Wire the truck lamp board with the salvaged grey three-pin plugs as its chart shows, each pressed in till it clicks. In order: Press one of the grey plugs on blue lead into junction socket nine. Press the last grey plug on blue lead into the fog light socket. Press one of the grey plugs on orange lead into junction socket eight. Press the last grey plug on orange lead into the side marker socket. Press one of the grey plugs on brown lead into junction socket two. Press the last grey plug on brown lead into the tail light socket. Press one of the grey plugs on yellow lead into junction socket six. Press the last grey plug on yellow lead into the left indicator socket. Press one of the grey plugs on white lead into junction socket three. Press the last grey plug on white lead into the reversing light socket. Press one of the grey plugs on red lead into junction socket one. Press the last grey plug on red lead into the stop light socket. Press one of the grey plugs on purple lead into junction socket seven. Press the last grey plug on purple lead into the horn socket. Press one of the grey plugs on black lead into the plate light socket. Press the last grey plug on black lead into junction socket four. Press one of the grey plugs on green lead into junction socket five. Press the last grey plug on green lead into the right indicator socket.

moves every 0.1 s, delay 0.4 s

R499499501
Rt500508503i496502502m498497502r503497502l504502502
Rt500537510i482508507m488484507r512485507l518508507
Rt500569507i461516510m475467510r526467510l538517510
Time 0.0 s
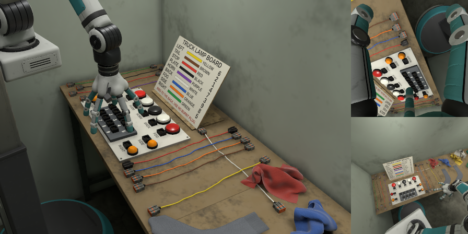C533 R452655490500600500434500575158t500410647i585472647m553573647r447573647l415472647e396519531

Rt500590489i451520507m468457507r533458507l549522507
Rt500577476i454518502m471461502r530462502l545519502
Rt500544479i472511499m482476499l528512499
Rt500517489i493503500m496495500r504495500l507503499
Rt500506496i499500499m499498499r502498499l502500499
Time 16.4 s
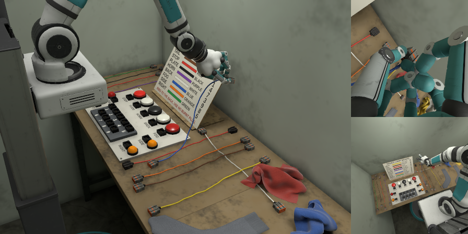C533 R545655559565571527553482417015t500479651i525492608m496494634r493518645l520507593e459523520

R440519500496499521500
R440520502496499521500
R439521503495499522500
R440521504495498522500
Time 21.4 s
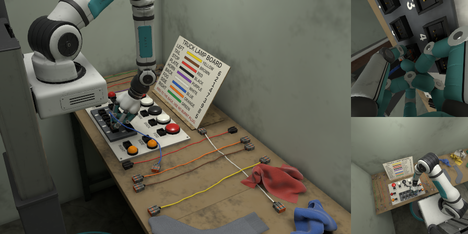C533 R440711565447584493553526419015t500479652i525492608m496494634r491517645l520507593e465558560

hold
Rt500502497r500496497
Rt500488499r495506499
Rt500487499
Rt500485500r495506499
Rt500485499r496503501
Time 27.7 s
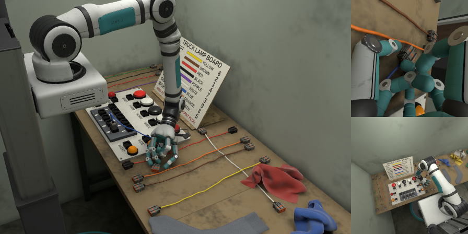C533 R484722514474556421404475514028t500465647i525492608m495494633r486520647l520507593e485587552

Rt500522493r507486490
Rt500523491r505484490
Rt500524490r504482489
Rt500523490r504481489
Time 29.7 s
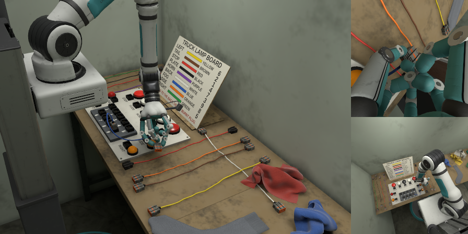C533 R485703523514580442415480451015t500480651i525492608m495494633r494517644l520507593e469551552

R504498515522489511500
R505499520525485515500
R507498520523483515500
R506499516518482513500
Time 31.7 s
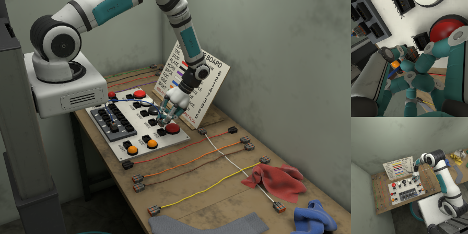C533 R489707565444582484551518416015t500480651i525492608m495494633r494517644l520507593e483567546

hold
hold
hold
hold
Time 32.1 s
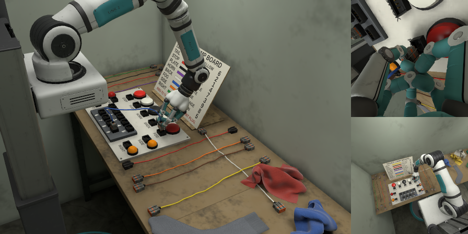C533 R489710565445582484551518416015t500480651i525492608m495494633r494518644l520507593e484568546

R501503500500500501500
R501506501499500501500
R500506501499500501500
R500504500
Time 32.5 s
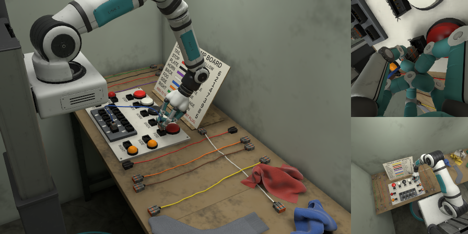C533 R489710565445582484551518416015t500480651i525492608m495494633r494518644l520507593e484568546

R500503499
R500503498
R500504498503500501500
R500504498504500502500
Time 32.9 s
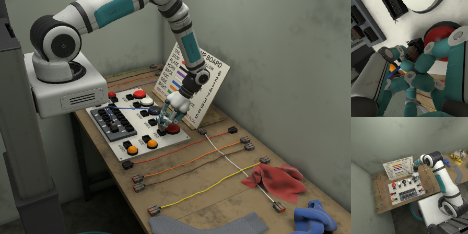C533 R489712565444581484550518416015t500480651i525492608m495494633r494518644l520507593e484571547

R499504499498500499500
R497505501493500496500
R498506499500500499500
R500506496507500503500
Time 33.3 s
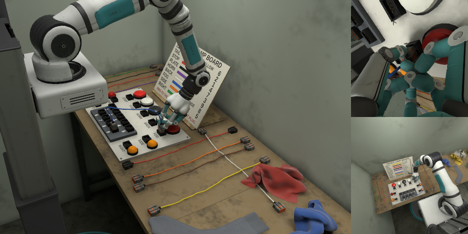C533 R489713565443581485550520416015t500480651i525492608m495494633r493518644l520507593e485573547

R499506498501500500500
R497507501493500495500
R497507499499500499500
R500506496508500504500
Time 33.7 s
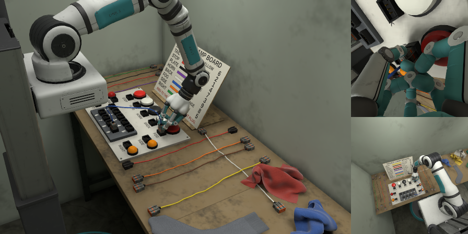C533 R489714565444581483551517415015t500480651i525492608m495494633r493518644l520507593e485574548

R499506498502501500500
R497505501492501494500
R497505501495500496500
R498505499502500501500m501500501
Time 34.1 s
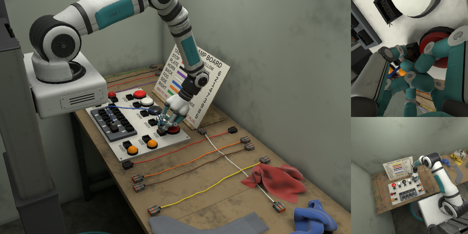C533 R489715565444581482551517416015t500479651i525492608m495494633r492517644l520507593e485575548

R499505498m502500502
R499505498502500500500m503501503
Rm504502504
hold
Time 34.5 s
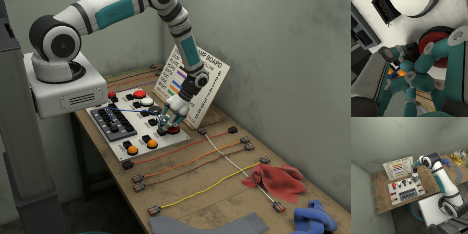C533 R489716565445581481551515415016t500480651i525492608m495494632r492517644l520507593e485575549

R498504499m505503505
R498502499
R498499499
R498497499
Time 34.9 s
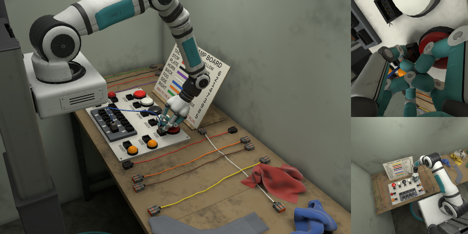C533 R489716565443581483551518416016t500479651i525492608m495493633r492517644l520507593e485575548

R499497499
hold
hold
Rt500490498m499500499r495506499
Rt500489498m499500498
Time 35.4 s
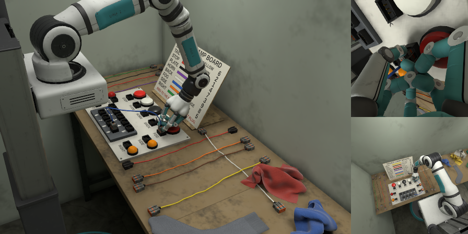C533 R489715565444581484551518416015t500480651i525492608m496494634r492518644l520507593e485574548

R499498499t500488499m499500497r495506499
Rt500487499m500500499r495506501
Rt500486498m500500501r498500502
Rt500496498r499497503
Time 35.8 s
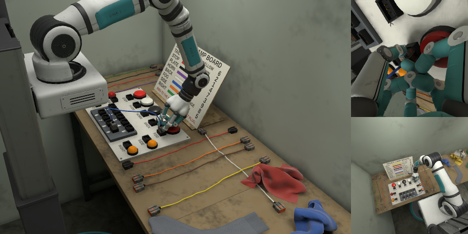C533 R489715565444581484551518416018t500477650i525492608m496494634r491519643l520507593e485574548

Rt500504497m500500501r500495502
Rt500507498r500497502
Rt500505499r500498501
hold
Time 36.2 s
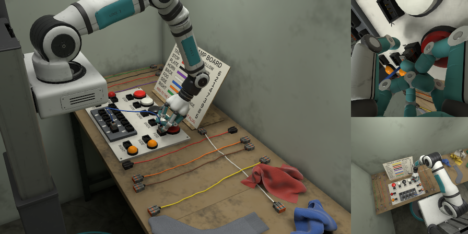C533 R489715565444581484551518416034t500460648i525492608m496494633r486524644l520507593e485574548

hold
R502489499t500499501
R505477500
R513466502500501500500
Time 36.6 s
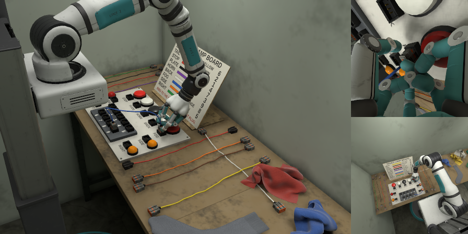C533 R489715565444581484551518416028t500466646i525492608m496494633r486520647l520507593e485574548

R521461503500501499500
R530467499504501490500
R536478493508501479500
R540490486511501472500
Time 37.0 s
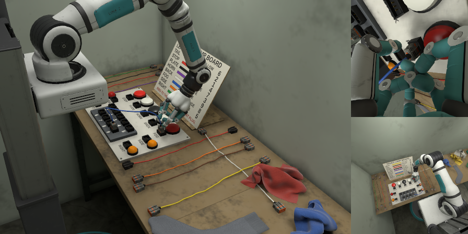C533 R491708566444581484551518416028t500466647i525492608m496494633r486520647l520507593e484570547

R542499482512501468500
R540504482511501467500
R536504484511499467500
R535504484510498467500
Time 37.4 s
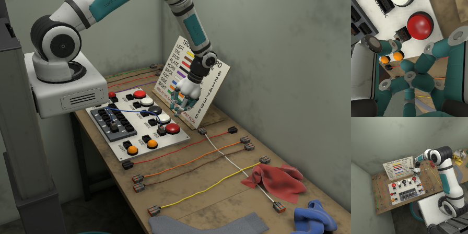C533 R505697565462592492552514416028t500465647i525492608m496494633r486520647l520507593e481556541

R535504484509498467500
R536506484509499467500
R539510482508499467500
R542513481507500468500
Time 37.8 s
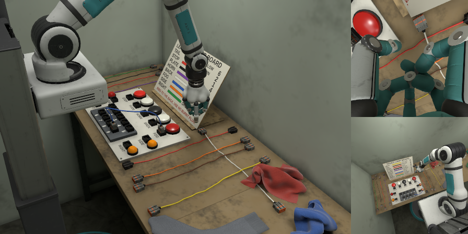C533 R524698558510599509556502417028t500465647i525492608m496494633r486520647l520507593e479545532

R540518484507500469500
R535523488507500472500
R525526494504500482500
R516525499
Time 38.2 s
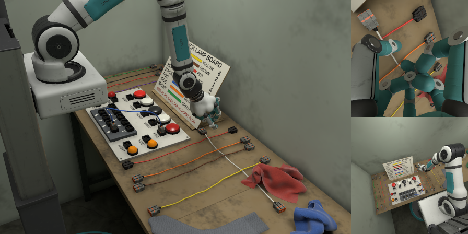C533 R542701552554582520554485417028t500465647i525492608m496494633r486520647l520507593e484549529

R507516501501500498500
hold
hold
hold
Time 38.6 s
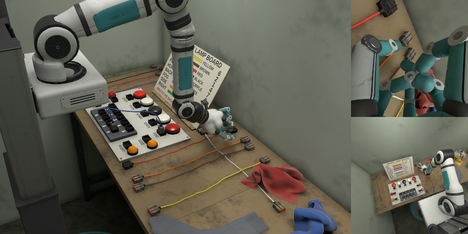C533 R557710548577559526548474416028t500465647i525492608m496494633r486520647l520507593e495571527

R506505503500499499500
R512509506501497499500
R514511507501496499500
R514511506501496499500
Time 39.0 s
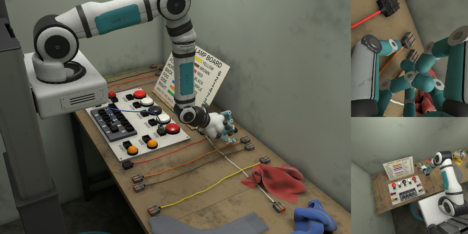C533 R558713548577558526547475416028t500465647i525492608m496494633r486520647l520507593e496576527

R511513504501497500500
R510512502501498500500
R510508496
R510503491
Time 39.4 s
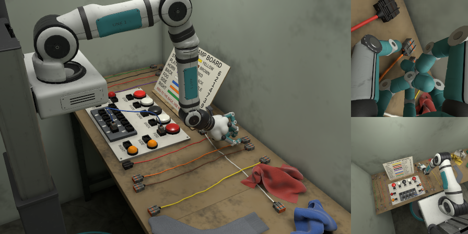C533 R564717551577556530551475418028t500465647i525492608m496494633r486520647l520507593e498581526

R508499498
R506499507
R503499508
hold
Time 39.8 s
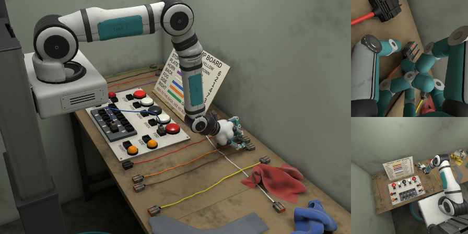C533 R569722551576556532553475419028t500465647i525492608m496494633r486520647l520507593e499587525

hold
hold
hold
Rt500512502r505493500
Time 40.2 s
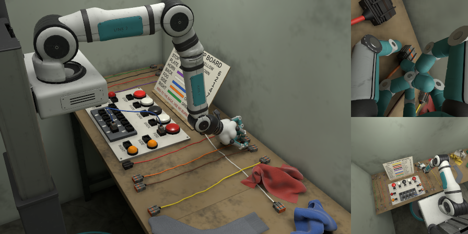C533 R571722553576556532553475419028t500465647i525492608m496494633r486520647l520507593e499588525

Rt500513501r510486492
Rt500515499r510486491
Rt500520495r509486491
Rr507486490
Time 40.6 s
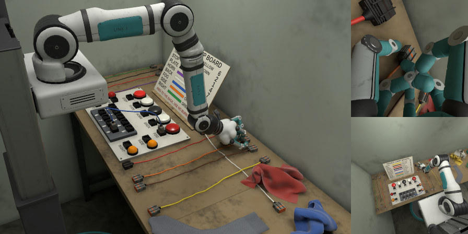C533 R571722553576556532553475419028t500466647i525492608m496494633r486520647l520507593e499588525

Rt500521493m501501501r505484490
Rt500523490
Rt500523490r504482489
hold
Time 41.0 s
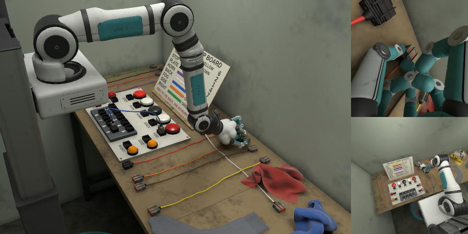C533 R571722553576556532553475419016t500476650i525492608m496494633r494515644l520507593e499588525

Rt500521490r505480488
hold
hold
R499480499
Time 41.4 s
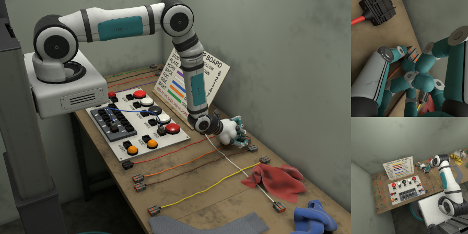C533 R571722553576556532553475419015t500479651i525492608m496495634r493517645l520507593e499588525

R499459499
R499444499500501502500
R498437499500503504500
R499433499500505505500
R498433498500506506500
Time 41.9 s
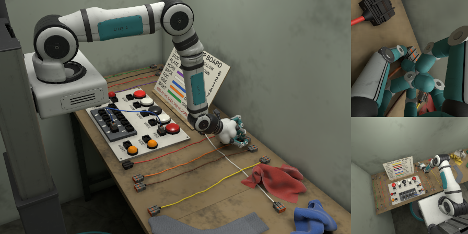C533 R571719553576556532553475419015t500479651i525492608m496495634r493517644l520507593e499585525

R498433498501506506500
R497433498503506505500
R493434499503506505500
R486438499503506506500
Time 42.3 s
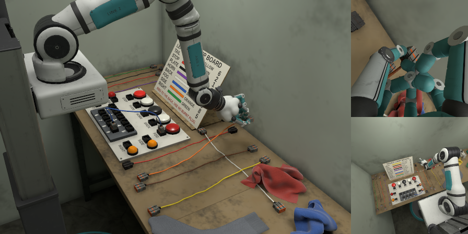C533 R570693552575560529550478416015t500479651i525492608m496495634r493517644l520507593e491559523

R468456502503506511500
R450477505502504517500
R442497507500502519500
R441511507499501519500
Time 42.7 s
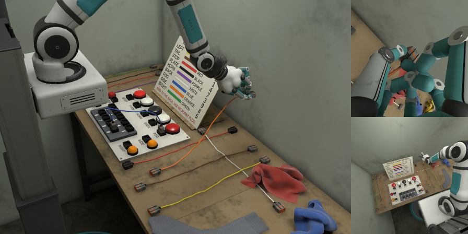C533 R568664552572565525544484412014t500479651i525492608m496495634r493517644l520507593e475535519

R440517507499500520500
R440518507498500520500
R440517507498499520500
R439517507497499520500
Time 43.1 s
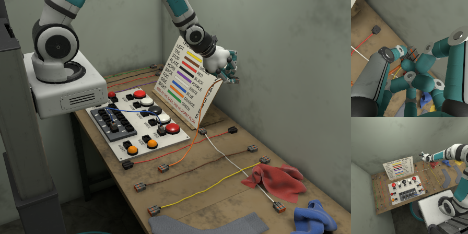C533 R549653554559578522541495409014t500479651i525492608m496495634r493517644l520507593e458521516

R439517509497499520500
R439516509496498521500
R439515510496497521500
R439513512496497520500
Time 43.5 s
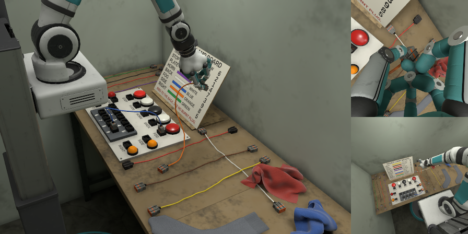C533 R523661557534592520541505409014t500479651i525492608m496495634r493517644l520507593e452518518

R438511514495495520500
R438509515494494520500
R439508515494494519500
R439509516493493519500
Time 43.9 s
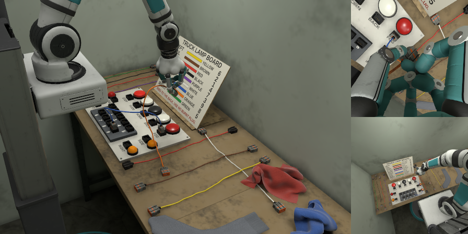C533 R495669561505599515541512409014t500479651i525492608m496495634r493517644l520507593e450519522

R438510516492492520500
R439514516492492520500
R445526514492492517500
R454538511493493514500
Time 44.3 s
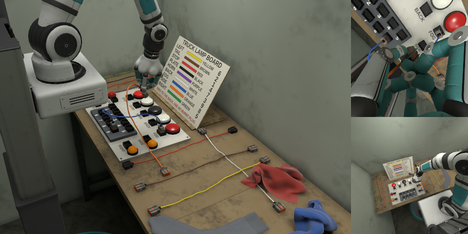C533 R468673568476597505544515411014t500479651i525492608m496495634r493517644l520507593e449522531

R472548506496496508500
R489551502500498503500
R497544499
R499533498
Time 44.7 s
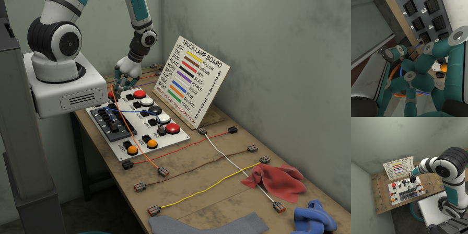C533 R439682575450586486551516416014t500479651i525492608m496495634r493517644l520507593e450537554

R499518499501500499500
hold
hold
hold
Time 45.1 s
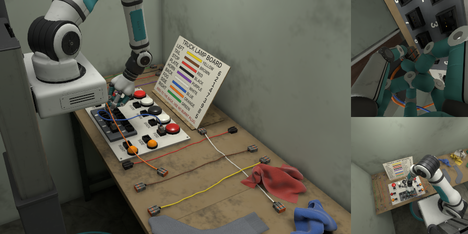C533 R434701576446583483553517417014t500479651i525492608m496495634r493517644l520507593e454550563

R501504498500501501500
R501508497500502502500
R500507498
R499505498
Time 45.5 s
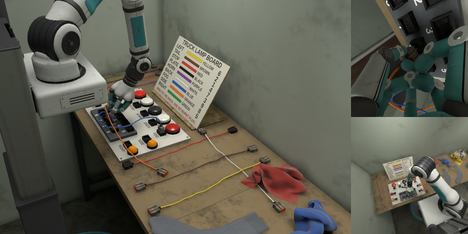C533 R433705576447583483553518417014t500479651i525492608m496495634r493517644l520507593e455554565

R499504498
R500503498501500501500
R500504498503500502500
R500505498504500501500
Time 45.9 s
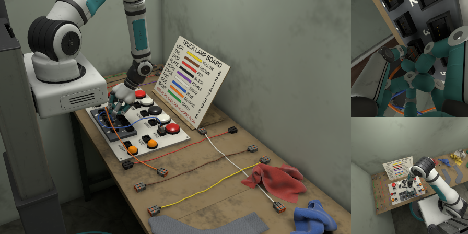C533 R434708576445582484551518416014t500479651i525492608m496495634r493517644l520507593e456557566

R499505499498500498500
R497506501493500496500
R498506499500500500500
R500507495507501503500
